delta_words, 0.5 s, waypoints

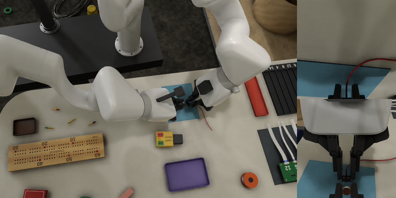R 142 756 268, 78 57 25, 30 0 -95, 10. L 205 769 288, -45 88 -14, 31 0 -95, 12. Camera 814, 6 93 35, 100 -6 0

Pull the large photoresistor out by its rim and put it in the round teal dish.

R left 19 up 3 away 1 tipnear 2 cw 1 tipleft 5 close 10 L right 2 tipright 1 close 12
